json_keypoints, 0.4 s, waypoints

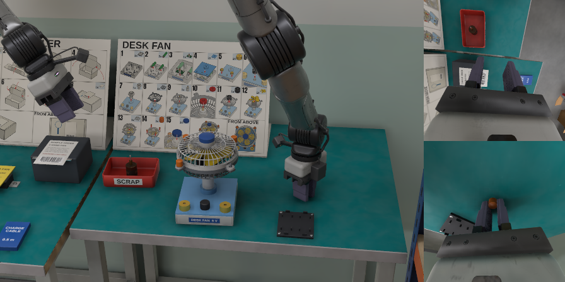R 360 -251 15, 0 0 -100, 99 14 0, 14. L -55 89 231, 35 -33 -88, -74 -68 -4, 40. Base. Camera -536 -1153 873, 50 71 -49, 81 -59 -3
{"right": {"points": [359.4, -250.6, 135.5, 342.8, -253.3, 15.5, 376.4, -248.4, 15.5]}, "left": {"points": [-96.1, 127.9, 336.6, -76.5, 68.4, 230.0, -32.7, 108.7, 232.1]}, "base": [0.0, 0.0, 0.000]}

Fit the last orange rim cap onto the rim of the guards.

{"right": {"points": [270.6, -235.2, 264.6, 260.8, -236.6, 144.6, 280.7, -234.5, 144.6]}, "left": {"points": [-96.0, 128.0, 336.6, -76.5, 68.4, 230.0, -32.7, 108.8, 232.1]}, "base": [-0.2, 0.1, 0.000]}
